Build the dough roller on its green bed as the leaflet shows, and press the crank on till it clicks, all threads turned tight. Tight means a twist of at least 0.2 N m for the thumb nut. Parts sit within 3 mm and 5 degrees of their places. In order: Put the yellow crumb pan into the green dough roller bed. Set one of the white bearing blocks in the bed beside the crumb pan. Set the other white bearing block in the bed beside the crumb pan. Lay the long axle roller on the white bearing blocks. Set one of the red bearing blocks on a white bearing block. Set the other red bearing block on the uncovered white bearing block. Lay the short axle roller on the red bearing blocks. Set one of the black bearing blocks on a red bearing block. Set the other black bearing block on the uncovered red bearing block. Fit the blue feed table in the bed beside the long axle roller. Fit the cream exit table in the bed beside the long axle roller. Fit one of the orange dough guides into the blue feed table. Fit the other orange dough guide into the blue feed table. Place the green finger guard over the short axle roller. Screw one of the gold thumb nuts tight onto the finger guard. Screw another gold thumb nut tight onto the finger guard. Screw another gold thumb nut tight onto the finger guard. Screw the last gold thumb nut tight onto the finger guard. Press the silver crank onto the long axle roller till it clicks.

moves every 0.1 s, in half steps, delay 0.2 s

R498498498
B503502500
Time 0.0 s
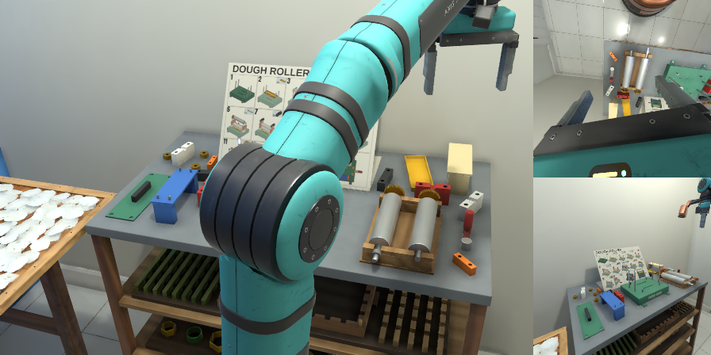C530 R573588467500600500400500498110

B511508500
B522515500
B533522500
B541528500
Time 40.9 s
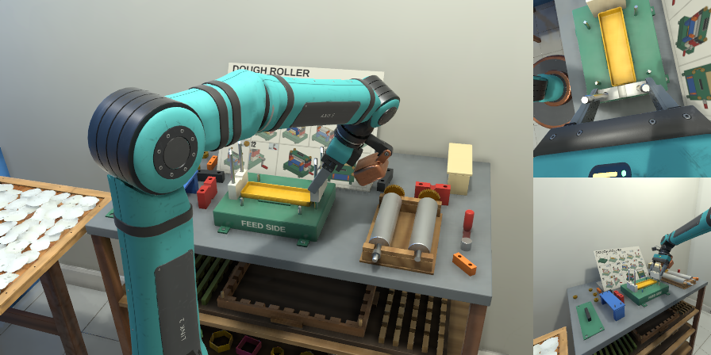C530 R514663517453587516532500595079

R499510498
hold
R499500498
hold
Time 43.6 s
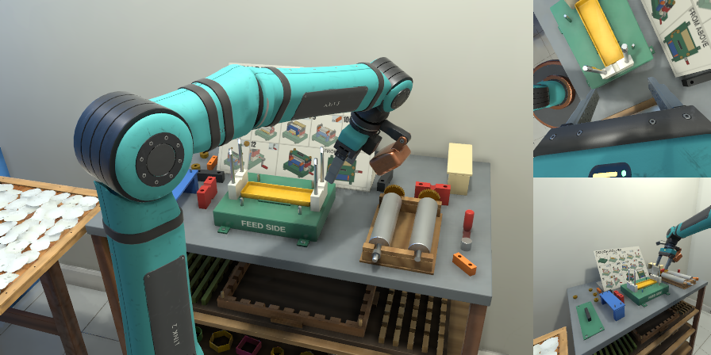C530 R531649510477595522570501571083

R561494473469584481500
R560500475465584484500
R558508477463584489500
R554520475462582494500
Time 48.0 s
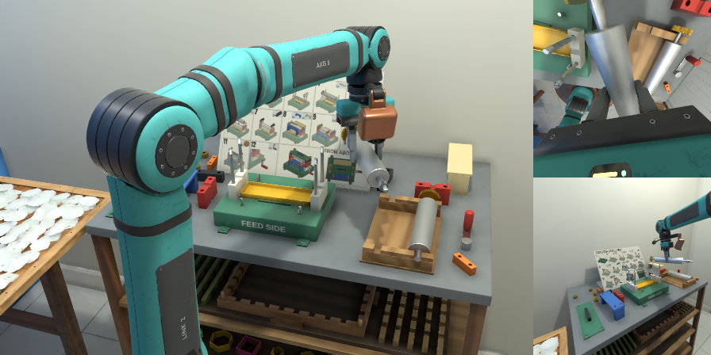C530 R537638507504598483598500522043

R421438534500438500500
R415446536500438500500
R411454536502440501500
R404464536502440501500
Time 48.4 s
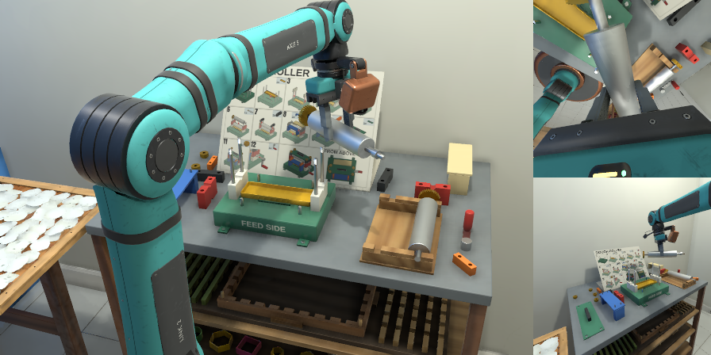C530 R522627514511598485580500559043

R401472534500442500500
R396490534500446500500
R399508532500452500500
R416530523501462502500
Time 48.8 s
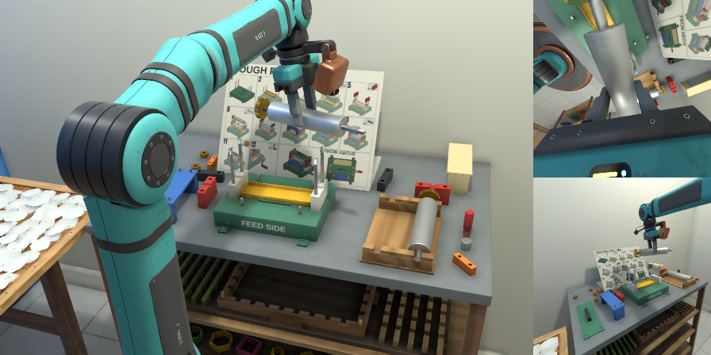C530 R504623521515598490552500585043

R440542515503472501500
R467542505503484501500
R485530501
R497514499
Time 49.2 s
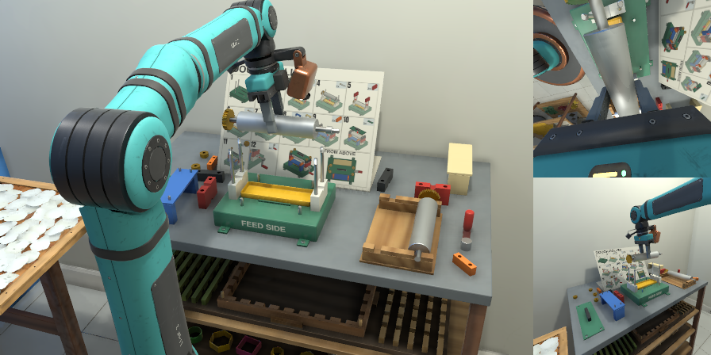C530 R492631525517598495533500594043

hold
R499494498
hold
hold
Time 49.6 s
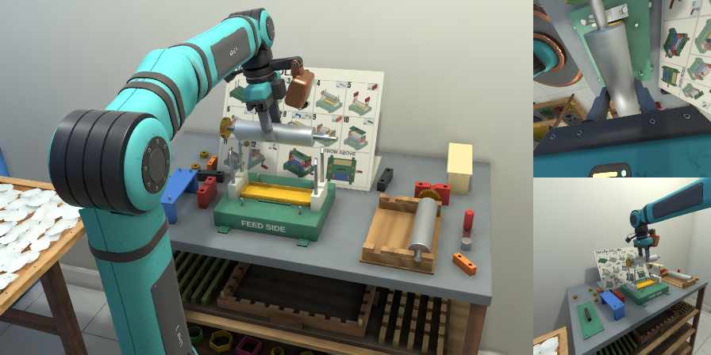C530 R492633525516599495533499594043

R499510498
R499532496
R499564496498500501500
R499584496
R497596499
R497596499
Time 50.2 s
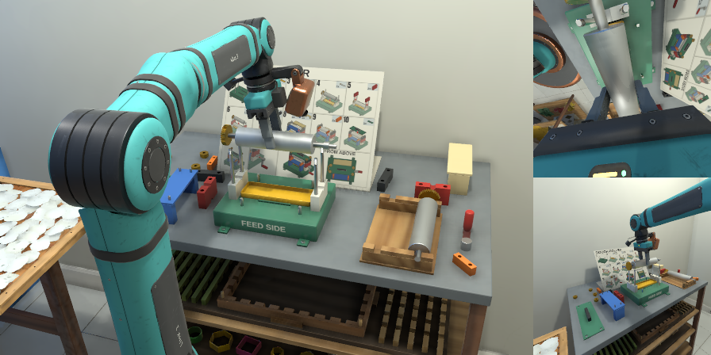C530 R492644525516599494533500594043

R497580497
R499560496
R499536498
R499520498
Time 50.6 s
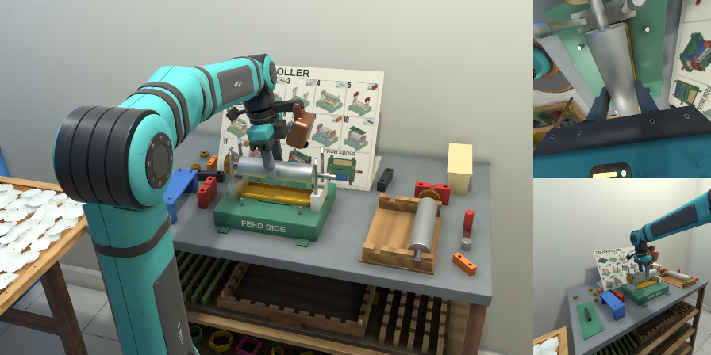C530 R492660525516599494533500594043

hold
hold
R497492499
hold
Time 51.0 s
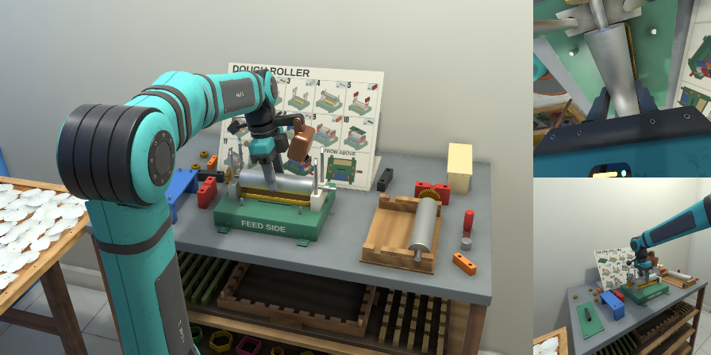C530 R492665525516599494533500594043

hold
R499498498500500500510
R499498498500500500509
hold
hold
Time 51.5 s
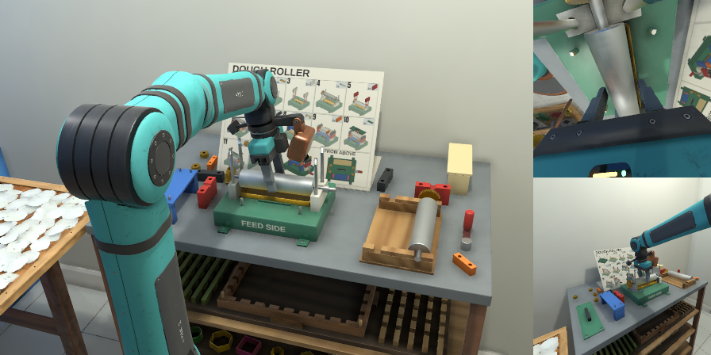C530 R492665525516599494533500594052

R497490499
R495472498
R490440501
R482404504
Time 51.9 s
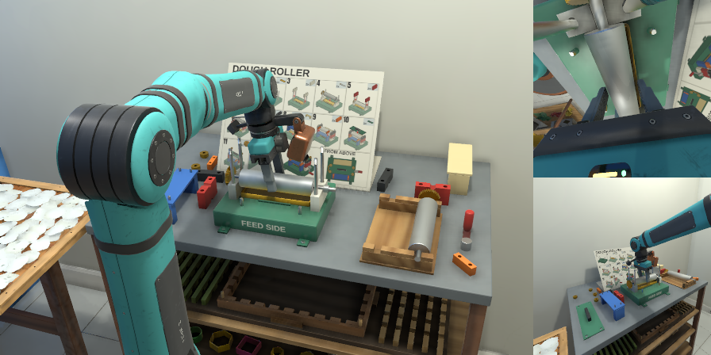C530 R491662525516599494533501594052

R466382512499500496500
R444374522497498491500
R420388532495498485540
R397410540493496481540
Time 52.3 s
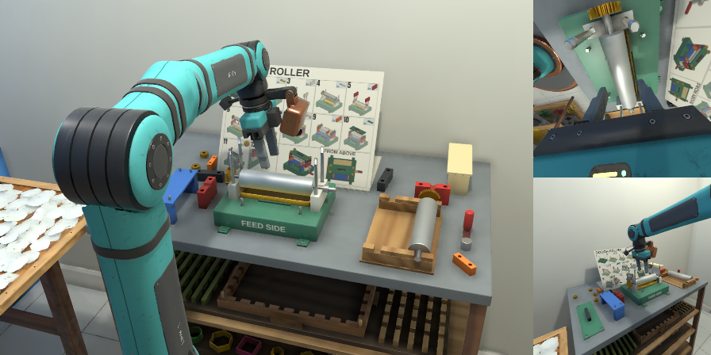C530 R484641528520598493533500595052

R383448542493496479540
R373492543492496477521
R376536539492496477500
R383572536493496479500
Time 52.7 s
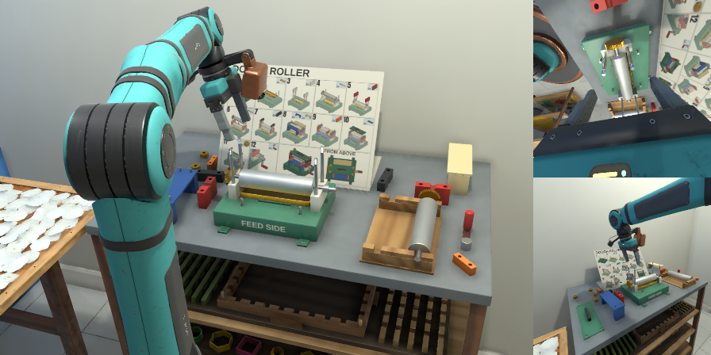C530 R463633536534594489531500595096

R401594531494496481500
R415610529495496483500
R437614521496498487500
R462606513
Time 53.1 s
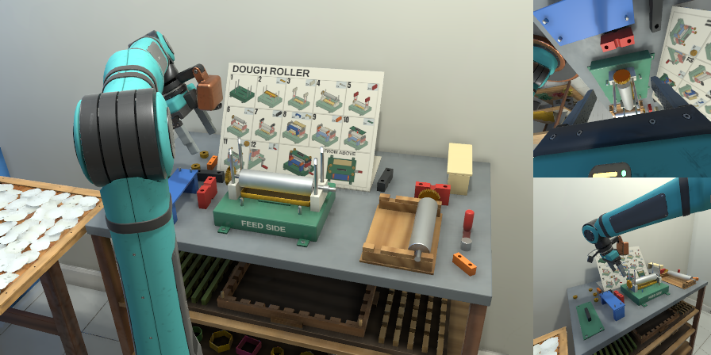C530 R445651542546588486528500596096

R487584504499500498500
R504556499
R510532497
hold
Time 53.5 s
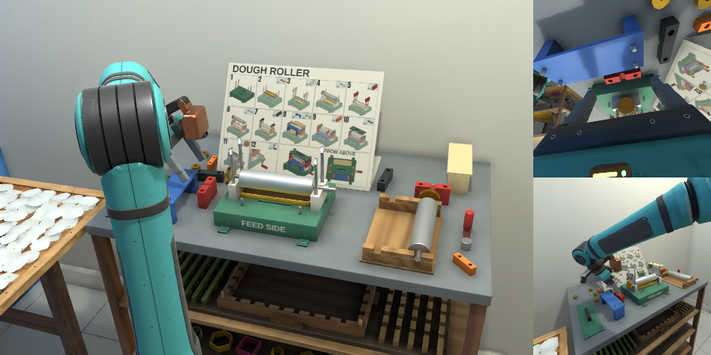C530 R442666543548587486528500596096

R503502497
hold
hold
hold
hold
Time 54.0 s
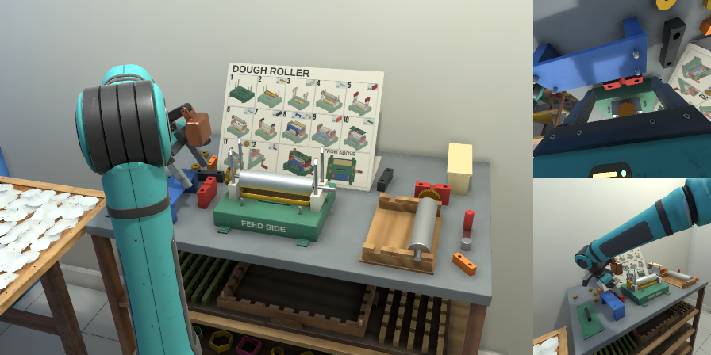C530 R443667543548587486528500596096

hold
R504498499
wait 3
R507510496
R515524494502498499500
R524540491
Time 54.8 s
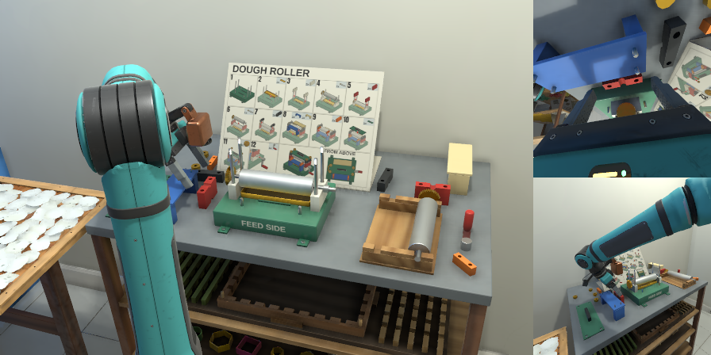C530 R443667543548587486528500596096

R529546492
R525538493
R517526495
hold
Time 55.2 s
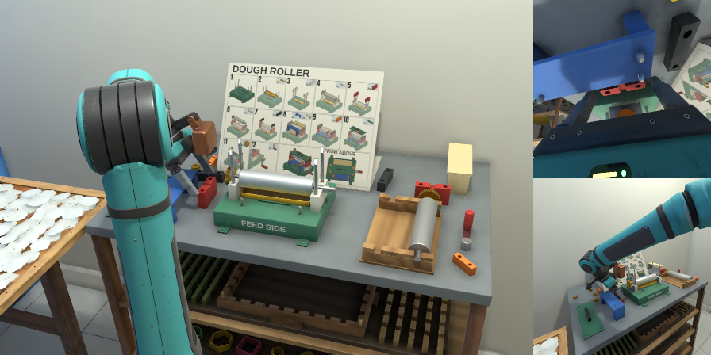C530 R448676542548587487527500596096

R503504497
hold
R501498498499500498472
hold
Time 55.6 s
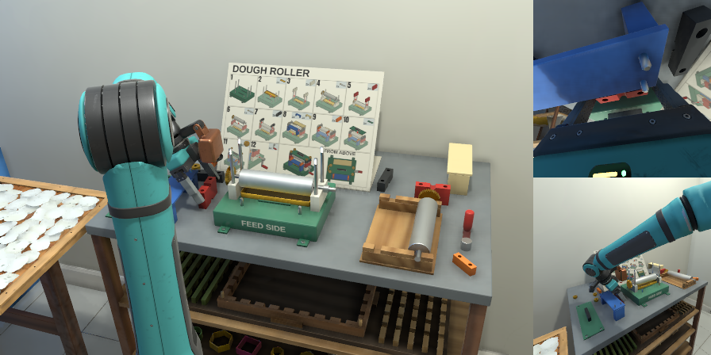C530 R449678542548587487527499596096

hold
hold
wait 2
R499482498
R499462498
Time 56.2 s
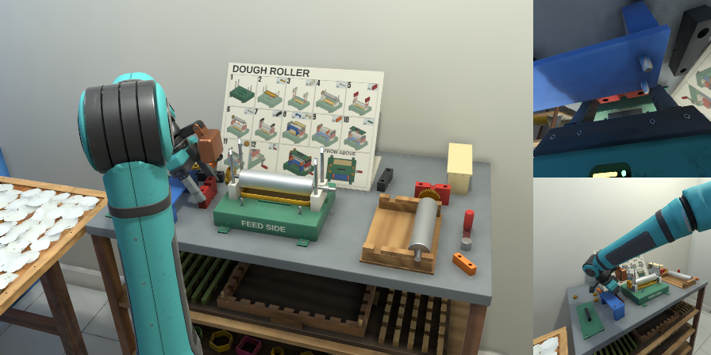C530 R449678542549586487527500596079

R501426498
R503396497
R509372495
R516360491501502502500
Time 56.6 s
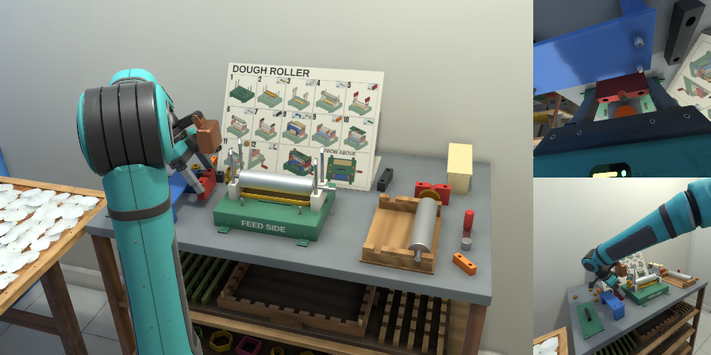C530 R449666541549586487527499596079

R528358488501506502500
R539362483498508501500
R559376474
R573396467500506500500
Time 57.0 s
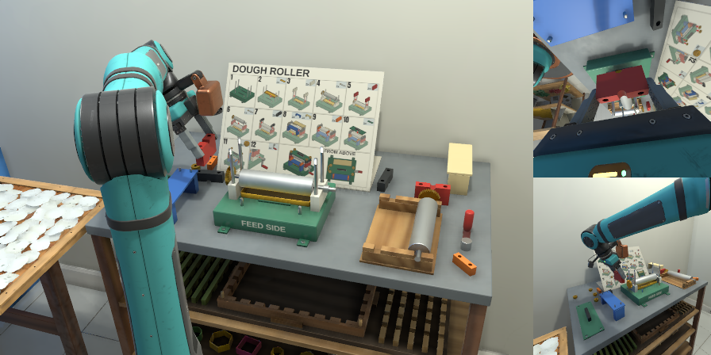C530 R454640540547587485530500595079

R577442465500504500500
R567484467
R542518481
R520524491
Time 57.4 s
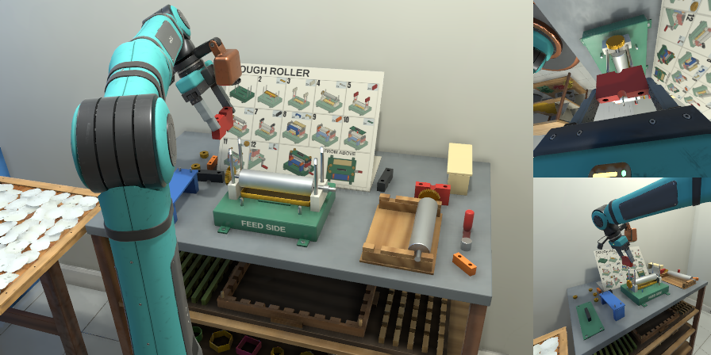C530 R467628534546587484532500595079

R505516496
hold
hold
hold
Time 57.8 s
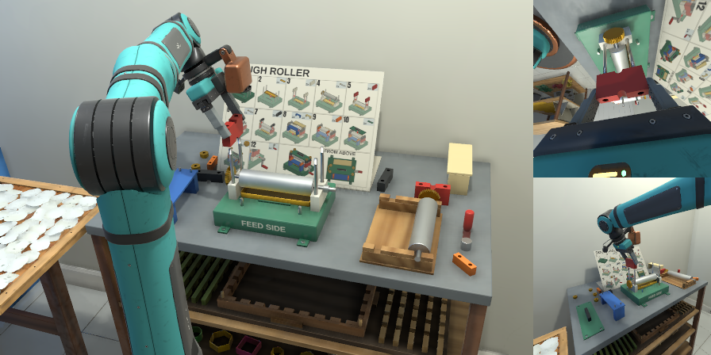C530 R469631533547587484532500595079

R499500498
R501504496
R501508496501500497500
R501510496
R501510497
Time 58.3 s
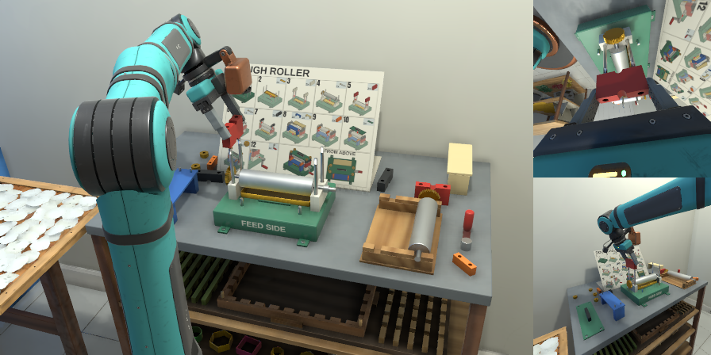C530 R470633533547587484532500595079

R501510497
R499510498
R497512499
R499510498
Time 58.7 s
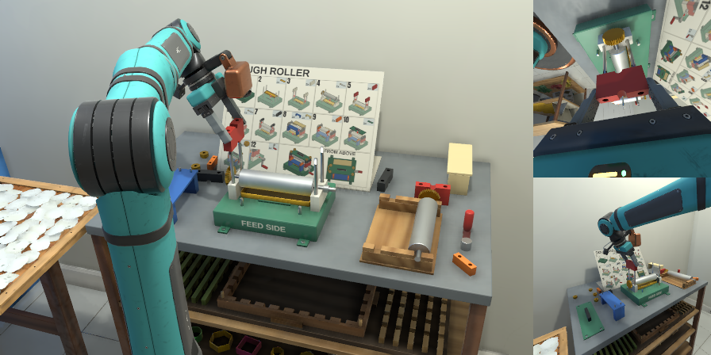C530 R470635532548586484532500595079

R499510498501500502500
R499510498
R499510498
R499508498
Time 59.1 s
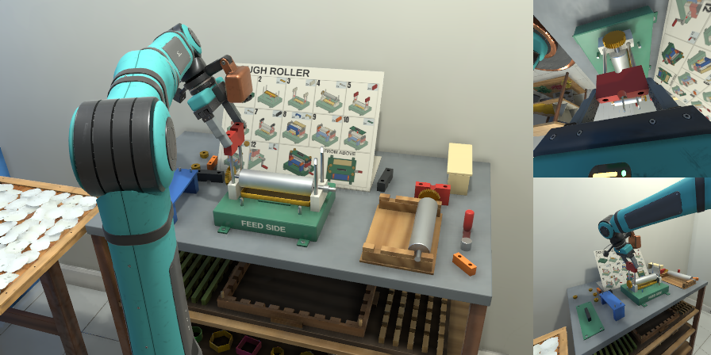C530 R470637532547587484533500595079

R499498498
hold
hold
hold
